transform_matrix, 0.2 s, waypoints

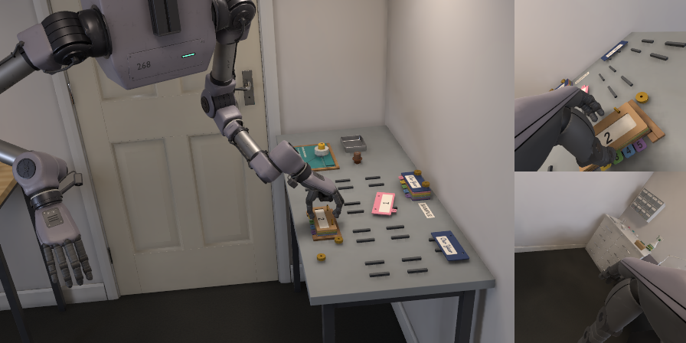R 304 -370 1028, 0 0 -100, 100 0 0, 96, tips 15 -12 123, 26 105 124, 5 106 125, -16 106 122, -40 102 103. L 237 358 842, 0 0 -100, -49 -87 0, 55, tips 15 -12 124, 24 -83 126, 5 -81 125, -11 -40 66, -27 -38 60. Base. Camera 1374 -513 1709, -78 45 -45, 53 84 -8
right matrix: 0.000 1.000 0.000 0.304 1.000 0.000 0.000 -0.370 0.000 0.000 -1.000 1.028; gripper: 0.096; thumb: 0.015 -0.012 0.123; index: 0.026 0.105 0.124; middle: 0.005 0.106 0.125; ring: -0.016 0.106 0.122; little: -0.040 0.102 0.103
left matrix: 0.869 -0.494 -0.002 0.237 -0.494 -0.869 0.001 0.358 -0.002 -0.001 -1.000 0.842; gripper: 0.055; thumb: 0.015 -0.012 0.124; index: 0.024 -0.083 0.126; middle: 0.005 -0.081 0.125; ring: -0.011 -0.040 0.066; little: -0.027 -0.038 0.060
base: 0.000 0.000 0.000

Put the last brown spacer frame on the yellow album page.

left matrix: 0.873 -0.487 -0.017 0.237 -0.487 -0.873 0.001 0.357 -0.015 0.008 -1.000 0.845; gripper: 0.057; thumb: 0.015 -0.012 0.125; index: 0.024 -0.082 0.125; middle: 0.005 -0.082 0.125; ring: -0.012 -0.040 0.066; little: -0.027 -0.037 0.059
